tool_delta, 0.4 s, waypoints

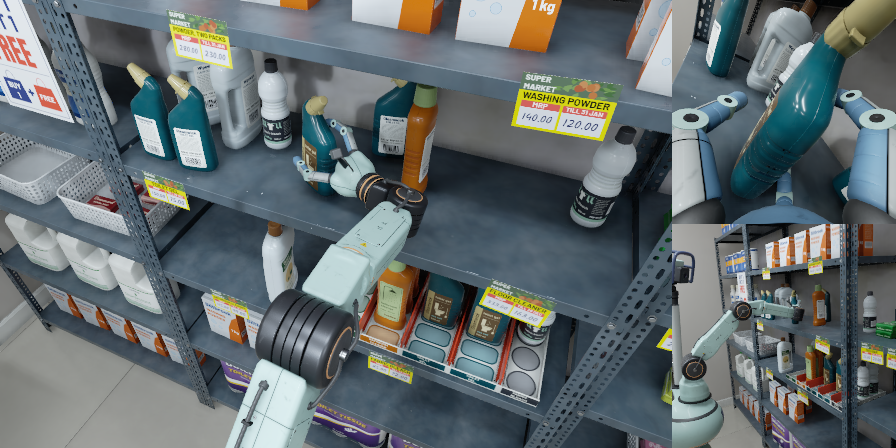R -35 594 848, -62 2 78, 78 -3 62, 101, tips 0 -54 147, 53 31 147, -52 31 147. Base. Camera 1071, 0 69 72, 100 0 0

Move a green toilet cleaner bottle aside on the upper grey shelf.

R500504491500500500497t500501500i499499500m501497500
